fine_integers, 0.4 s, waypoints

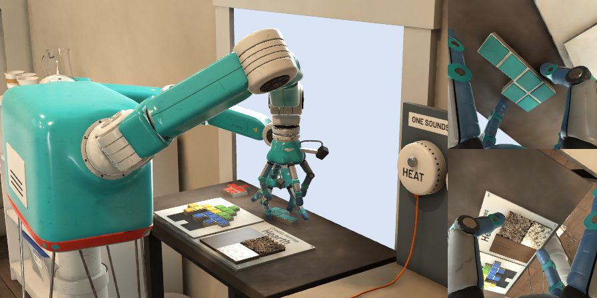R 410 -253 163, 0 0 -100, -97 24 0, 61, tips 0 -37 123, 96 0 108, 0 37 123, -96 0 108. L 542 0 17, 0 1 -100, -96 -29 -1, 63, tips 0 38 123, 92 0 112, 0 -38 123, -94 0 110. Base. Camera -405 -1605 699, 43 87 -26, 89 -45 -2
41034,-25307,16264,19378,-24717,-24,6086,0,-3701,12279,9606,0,10842,0,3726,12299,-9608,0,10841,54235,13,1686,-25133,18697,28,6288,0,3814,12297,9167,0,11248,0,-3814,12322,-9448,0,11015,0,0,0

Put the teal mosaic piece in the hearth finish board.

41019,-25297,16271,19378,-24717,-21,6102,0,-3702,12274,9600,0,10850,0,3704,12293,-9600,0,10849,54263,31,1737,-25137,18697,22,3272,0,2649,12298,9578,0,10866,0,-2427,12192,-9646,0,10824,2,0,2
